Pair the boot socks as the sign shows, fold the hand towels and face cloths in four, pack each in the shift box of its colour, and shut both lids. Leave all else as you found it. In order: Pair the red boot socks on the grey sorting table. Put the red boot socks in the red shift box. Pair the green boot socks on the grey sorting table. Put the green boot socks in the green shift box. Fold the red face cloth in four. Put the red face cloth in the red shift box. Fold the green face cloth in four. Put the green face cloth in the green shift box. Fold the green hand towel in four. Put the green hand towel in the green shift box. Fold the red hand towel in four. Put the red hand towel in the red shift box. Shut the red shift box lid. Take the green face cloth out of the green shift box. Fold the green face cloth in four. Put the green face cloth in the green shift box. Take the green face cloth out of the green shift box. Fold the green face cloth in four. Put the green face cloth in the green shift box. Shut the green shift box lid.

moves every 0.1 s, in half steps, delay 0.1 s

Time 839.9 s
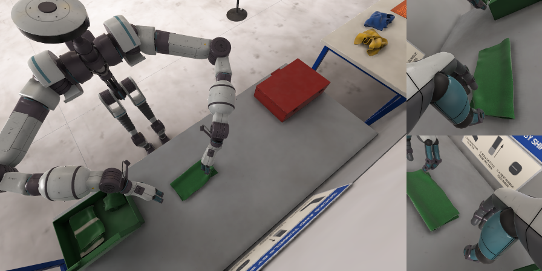C565 R412753290504600499594496466048t522524653i530592654m506593654e273675295 L484772334499600496546504589045t521474653i530409654m506409654e505693468

R458486498502490502500 L484512502502536500500
R460486499500490500500e458482511 L484514500502536500500e496514471
R460486499500492500500 L484516502502536500500e494512467
R464488501502492500500 L488514502502534500500e494512469
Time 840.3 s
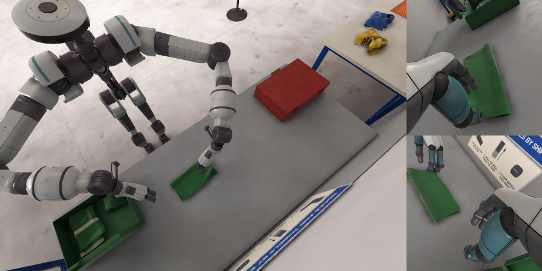C565 R404750290504600499596496472048t522524653i530592654m506593654e264672298 L481775335498600497566504575045t521474653i530409654m506409654e503697463

R470488500502492500500 L488512500502528500500
R476496501 L492514501502520500500
R484496500500496500500 L494508499502514498500
L498502500502508498500
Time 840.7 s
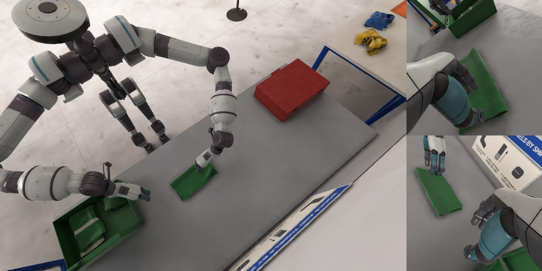C565 R399748290504600499597496477048t522524653i530592654m506593654e259671300 L479777335498600498577503563045t521474653i530409654m506409654e502699458

hold
R500500500
hold
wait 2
L498506500
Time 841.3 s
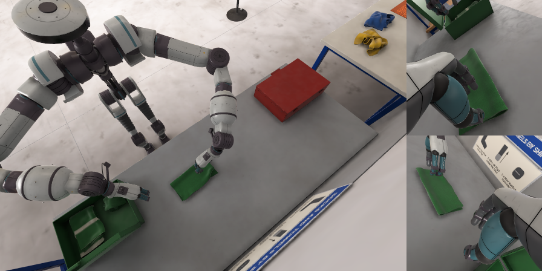C565 R398748290504600499597496477048t522524653i530592654m506593654e258671300 L479778335498600499578502562045t521474653i530409654m506409654e502699457

L498514498
L498518498
L496518497
L496518499
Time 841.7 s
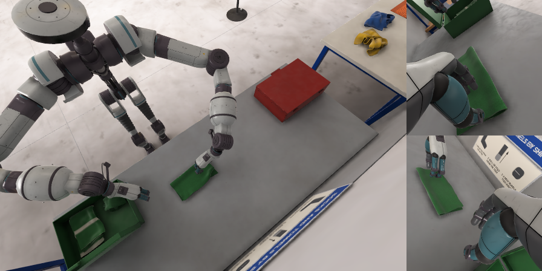C565 R398748290504600499597496477048t522524653i530592654m506593654e258671300 L479781335498600499578502562045t521474653i530409654m506409654e502701457

L496516499
L498510500
L498504500498502500500
hold
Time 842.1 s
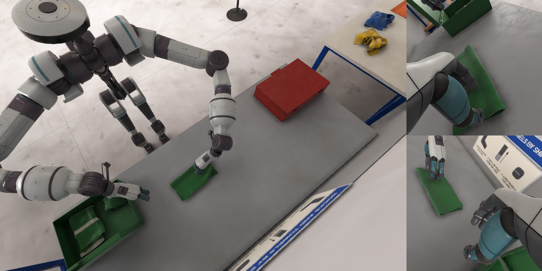C565 R398748290504600499597496477048t522524653i530592654m506593654e258671300 L478783334498600498578503562045t521474653i530409654m506409654e501702456

L500498500500500500500
hold
L500500500
hold
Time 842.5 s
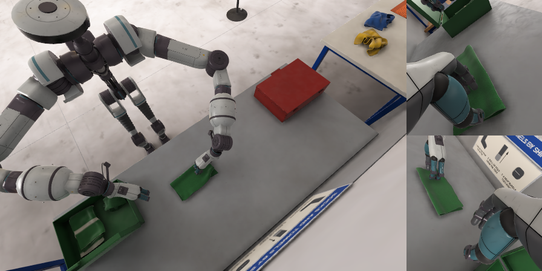C565 R398748290504600499597496477048t522524653i530592654m506593654e258671300 L478783335498600498578503562045t521474653i530409654m506409654e501702457

L500504500
L500506500
L500508500
L500508500
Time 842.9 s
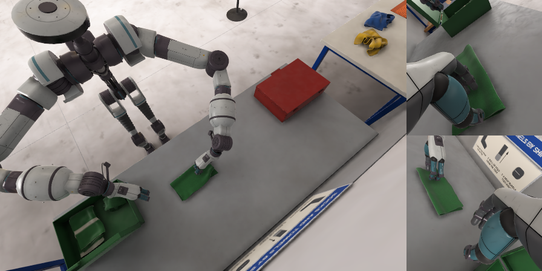C565 R398748290504600499597496477048t522524653i530592654m506593654e258671300 L478784335498600498578503562045t521474653i530409654m506409654e501703456

L500508500
L500508500
L500508500
hold
Lt500500501i500500501
L500508500
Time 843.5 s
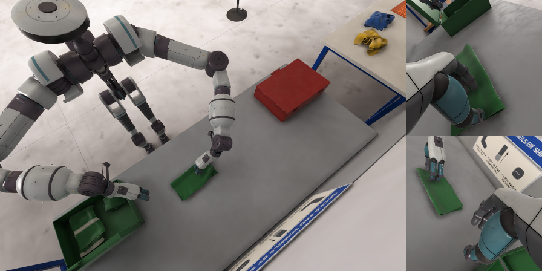C565 R398748290504600499597496477048t522524653i530592654m506593654e259671300 L478785334498600498578502562045t521475654i530410655m506410654e501703456

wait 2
Li500499500
hold
Lt500497500i500503500m500501501
L502508502t500494500i500506500m500505501
L504508503m500505500
L506508503t500493499i500507499m500506499
L505508505t500493499i500507499m500506499
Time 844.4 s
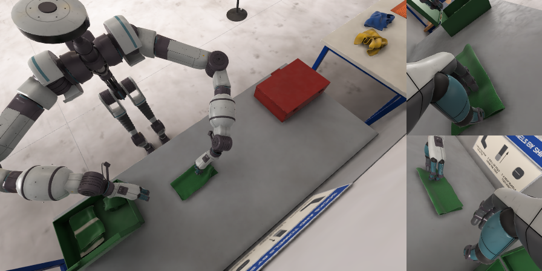C565 R398748290504600499597496477048t522524653i530592654m506593654e258671300 L478785335498600498578502562038t522472654i530414655m506413655e501703456

Li500506500m500505500
L504508503t500495500i500505500m500505500
L504508503t500495500i500505500m500505500
L505508505i500506500m500505500
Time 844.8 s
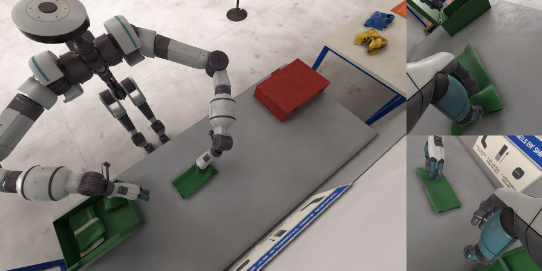C565 R398748290504600499597496477048t522524653i530592654m506593654e258671300 L479785335498600498578503562028t521467653i530420655m506419654e501703457

Lt500494500i500506500m500505500
L503508504t500494500i500506500m500505500
L505510505t500494500i500507500m500505500
Lt500493500i500507500m500505500
